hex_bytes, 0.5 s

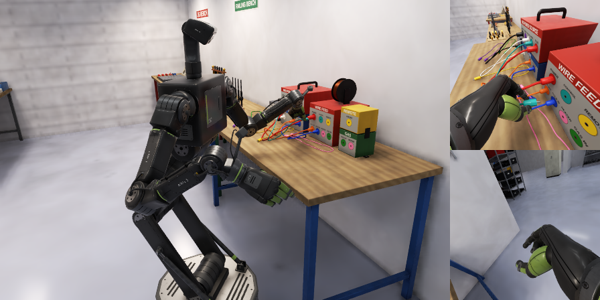R 147 436 829, 64 61 47, 58 1 -81, 19, tips 14 23 124, 15 71 125, 6 44 74, -10 40 66, -22 39 59. L 430 502 1839, 52 83 19, 35 0 -94, 2, tips 13 -36 124, 16 -61 126, 7 -45 63, -10 -43 56, -22 -42 51. Base. Camera 1457, -2 34 94, 100 5 0

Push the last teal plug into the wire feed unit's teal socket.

80780480B800800800CD18008008008008008008008008008008008008008008008D87EA90A80C7F17EDFFF7FF8968727E97738748017FD7F08077ED7EB800800800800800800
